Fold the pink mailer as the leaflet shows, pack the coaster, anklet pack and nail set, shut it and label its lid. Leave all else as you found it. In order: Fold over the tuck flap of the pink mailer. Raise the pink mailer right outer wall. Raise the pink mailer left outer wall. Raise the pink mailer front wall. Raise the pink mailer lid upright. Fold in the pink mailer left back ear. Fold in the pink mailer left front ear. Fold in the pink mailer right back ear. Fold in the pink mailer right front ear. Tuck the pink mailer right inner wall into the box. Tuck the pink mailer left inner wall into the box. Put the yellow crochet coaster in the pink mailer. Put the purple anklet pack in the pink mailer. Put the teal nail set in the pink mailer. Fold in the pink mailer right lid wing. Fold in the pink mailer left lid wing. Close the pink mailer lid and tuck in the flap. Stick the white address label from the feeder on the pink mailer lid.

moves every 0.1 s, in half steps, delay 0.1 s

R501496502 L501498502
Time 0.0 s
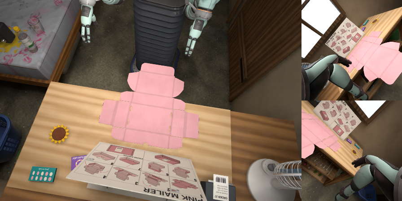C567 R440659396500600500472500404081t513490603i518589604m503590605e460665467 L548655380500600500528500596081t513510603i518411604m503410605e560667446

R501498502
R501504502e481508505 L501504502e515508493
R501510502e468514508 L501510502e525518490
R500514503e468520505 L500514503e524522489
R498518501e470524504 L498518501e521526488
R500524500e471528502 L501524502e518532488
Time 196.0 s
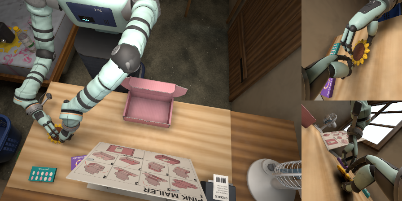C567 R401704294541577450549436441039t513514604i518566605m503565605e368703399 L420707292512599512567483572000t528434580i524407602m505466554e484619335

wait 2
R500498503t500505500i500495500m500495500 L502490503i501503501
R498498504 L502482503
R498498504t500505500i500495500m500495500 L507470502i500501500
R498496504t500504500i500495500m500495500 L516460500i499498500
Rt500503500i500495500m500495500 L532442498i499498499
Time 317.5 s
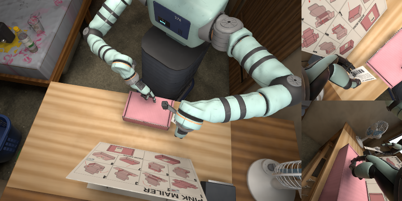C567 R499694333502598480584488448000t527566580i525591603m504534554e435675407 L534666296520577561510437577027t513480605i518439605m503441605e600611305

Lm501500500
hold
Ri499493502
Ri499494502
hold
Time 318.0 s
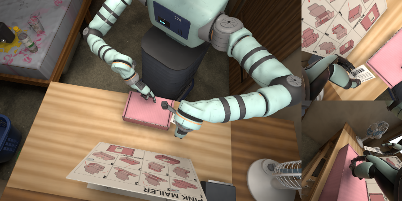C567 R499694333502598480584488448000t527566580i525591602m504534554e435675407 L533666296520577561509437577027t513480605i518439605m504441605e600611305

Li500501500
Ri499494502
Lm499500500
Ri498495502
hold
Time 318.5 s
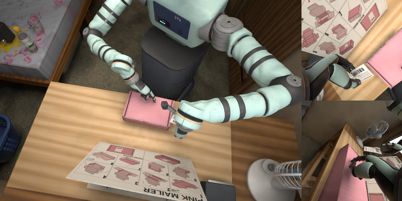C567 R499694333502598480584488448000t527566580i525591602m504534554e435675407 L533666296520577561509437577026t513480605i518440605m503441605e600611305

Ri498495501 Li500502500
hold
Ri499495501
hold
hold
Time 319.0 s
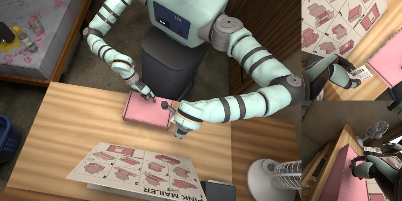C567 R499695333502598480585488448000t527566580i524592602m504534554e435675407 L533666296520577561509437577026t513480605i518442605m503441605e600611305

Ri499494502
R500504500 L497498505502498499500
R500496503 L479504519509488498500m501500500
R501486507499502506500 L457512536516478495500
R502476519492502506500 L437518555525468490500
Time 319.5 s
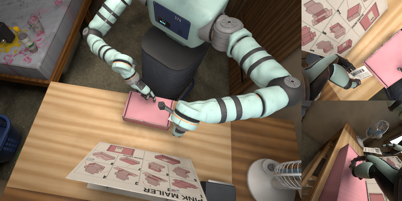C567 R499693333500598480584490447000t527566580i523587603m504534554e435674406 L529668300516572567501432573026t513480605i518442605m504441605e595611303

R504470527484500505500i500502500 L428522567530462489500
R504470530482500504500i501505499 L434524558524468491500
R504476525485500504500i501505498 L447528542516480495500e444530488
R504486515i501503499 L460530527510492497500
Ri500502499 L471528515506498501500m499500500
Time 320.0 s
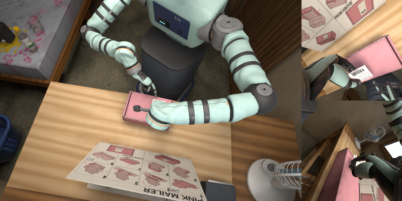C567 R500688338496595468585486449000t527566580i524591602m504534554e433674410 L513674312504557582480420557026t513480605i518442605m504441605e582615300

L483516508
hold
hold
hold
hold
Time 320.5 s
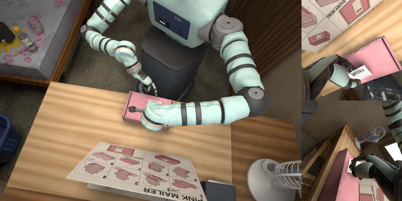C567 R500688338496595468585486449000t527566580i524592602m504534554e432674410 L510678314503556583481419555026t513480605i518442605m503441605e577618300

hold
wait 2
L501504502
L500510500m501500500
R499504493 L500514497
R496510482 L499516496
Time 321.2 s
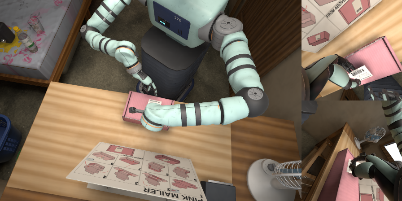C567 R500688338496595468585486449000t527566580i524592602m504534554e433674410 L510680313503556583481419555026t513480605i518442605m504441605e577619299

R496512482 L498516494
R497514487 L499516496
R498514491 L500516497
R499512493 L500514497
R499512496 L499506498m499500500
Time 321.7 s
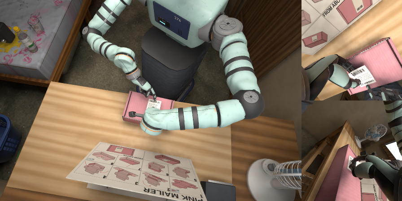C567 R499692334496595469585486449000t527566580i524592602m504534554e434676410 L509685311503556583481419555026t513480605i518442605m504441605e576622299

R499510498
R500510500 L500498503
R501510502
R500510503
R500512500e508514504
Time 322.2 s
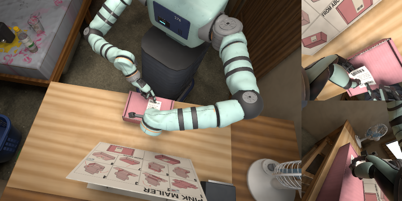C567 R499695333497595468585485449000t527566580i523595601m504534554e435678411 L509685311503556583481419556026t513480605i518442605m503441605e576623299

Ri502497501
Ri503497502
R499508493501500504500i503496502
R498508488i503495502 L501500502
R499506486i503494503
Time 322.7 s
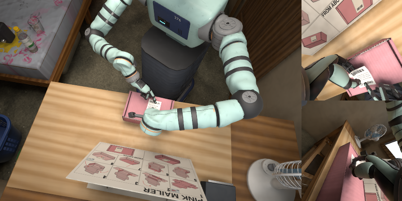C567 R498696332499594467585484449000t527566580i525597600m504534554e436679411 L509686311503556583481419556026t513480605i518442605m503441605e576623299

R498508484i502493503 L502500499m501500500
R496508482i500492503
R495506484 L502500499
R495506484i498490504 L500502500
R495508484
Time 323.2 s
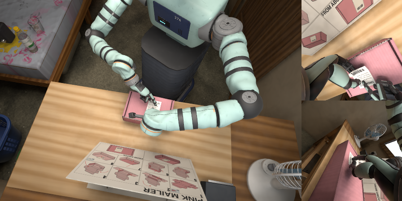C567 R498696328499594467585484450000t527566580i528598599m504534554e437679409 L509686311503556583481419555026t513480605i518442605m504441605e576623299

R495508484i497489504 L500500500
R495508484 L500500500
R495508484i496488505 L500500500
R495508484i496487505 L502500499m500501499
Ri495486505
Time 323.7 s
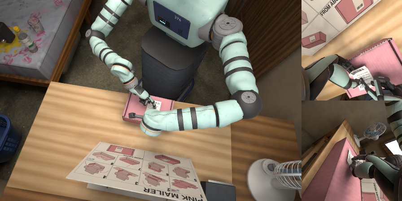C567 R497696325499594467585483450000t527566580i528597599m504534554e438678407 L509687311503556583481419556026t513480605i518442605m504441605e576624299

Ri495485505 Lm499501499
Ri494484505 L500498500
hold
Ri495484505
R498506497509504511500i497484505
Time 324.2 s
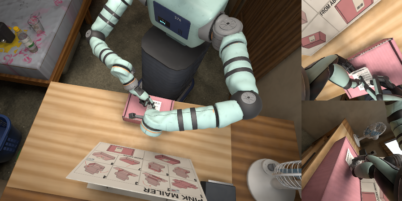C567 R497696324499594467585483450000t527566580i524595600m504534554e438677406 L509687311503556583481419555026t513480605i518442605m503441605e576624299

R496506495514506514500i497483505 Lm500502500
R498506494517506515500
R498508494518506516500i498482505
R498508494517506518500i498481505
R495510494517506518500i498481505
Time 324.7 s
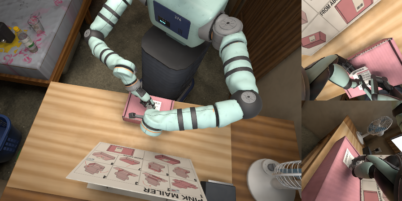C567 R498694324491597478584496446000t527566580i524594601m504534554e439670399 L509687311503556583481419556025t513480605i518442605m503442605e575624299

R495512494518506519500i498481505
R496514495518506519500i497480505
hold
R493520495507504512500i497480505 Lm501500500
L499498496
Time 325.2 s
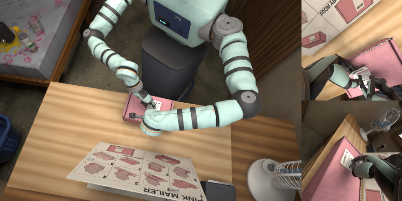C567 R498693323486598487583504445000t527566580i524593601m504534554e440666395 L509687311503556583481419556025t513480605i518442605m503442605e575624299

L498498491
L498498488m500501499
Ri496480505 L500498490
L500496490
L498496488
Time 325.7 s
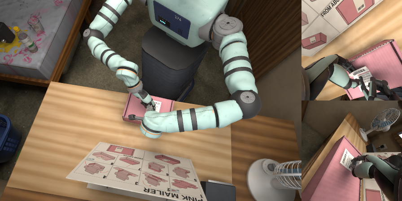C567 R498693323486598487583504445000t527566580i525593602m504534554e440666395 L509687309503556583481419555026t513480605i518442606m504440606e575624299

L497496487m500503498
L499496486
L499496486
L500498490m500500501
R492522499
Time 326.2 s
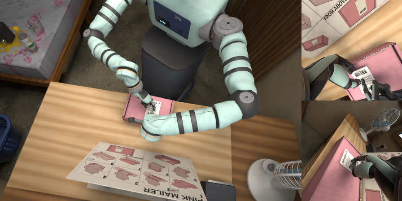C567 R498692323486598487583504445000t527566580i525592602m504534554e440666395 L509687307503556583481419555025t513480605i518442605m504442604e574624299

Lm500499501
Ri496481504
hold
hold
hold
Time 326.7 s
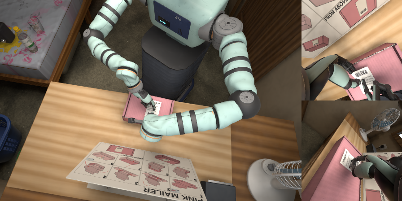C567 R498692323486598487583504445000t527566580i524593602m504534554e440666395 L509687307503556583481419556025t513480605i518442605m504441605e574624299

Ri496480504 L499500498
L498502497
hold
hold
hold
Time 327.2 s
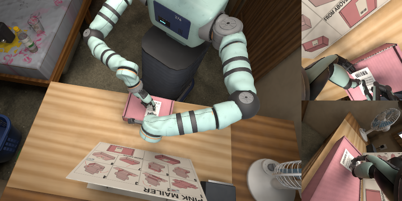C567 R498692323486598487583504445000t527566580i524593602m504534554e440666395 L509687306503556583481419556025t513480605i518442605m504441605e574625299

R490520497507502512500 L502484486
R490516497512502511500 L512468473497502500500
R492514496 L539456472490514503500
R492512496509504511500 L565444476481526508500
R492510499510504510500 L581434476472532510500
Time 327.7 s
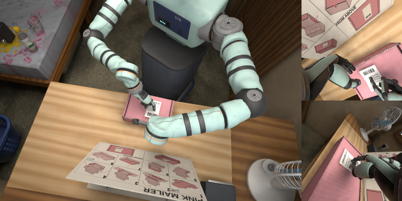C567 R498692323486599490583506445000t527566580i525592602m504534554e440664394 L515680301507561579486422561025t513480605i518442605m504441605e578621299

R490508497510502510500 L585432478472534510500
R488508492i495480504 L570444482478528507500
R488510484 L548460487484520505500
R486512483i496484502 L523478494
R488514482 L506492498499504498500
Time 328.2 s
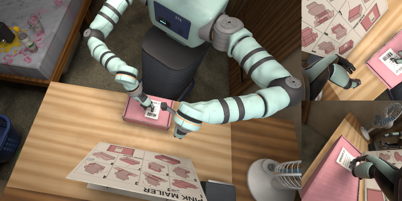C567 R497691320485599495583510445000t527566580i523584604m504534554e442662391 L534666296519577561509437577025t513480605i518442605m504441605e600612305

R487514480
R487514480i497492502 L498500501
R484514487i498495502
R479514493i498502501
R475514497i498503500
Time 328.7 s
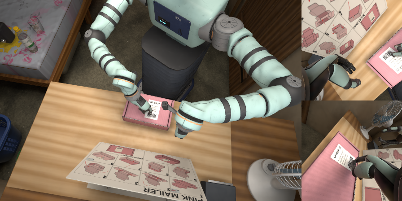C567 R495692316485599495583510445000t527566580i523581605m504534554e443661389 L534666296520577561509437577025t513480605i518442605m504441605e600612305

R474512503i498501500
R476512509i497499500
R480510513i497496501
R489508519i497494502
R497506525
